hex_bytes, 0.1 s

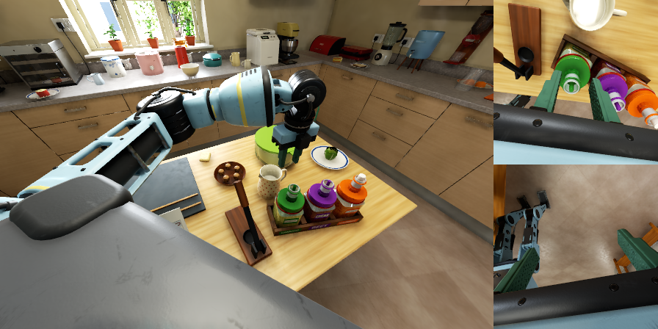R 519 271 -68, -10 97 -20, 90 0 -44, 110. L 128 341 369, 0 100 0, 92 0 39, 40. Base. Head 26 44. Camera 622, 0 70 72, 100 0 0

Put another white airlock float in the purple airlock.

80080080080080080000084F6DE7D480A8037C9A38800800800800800
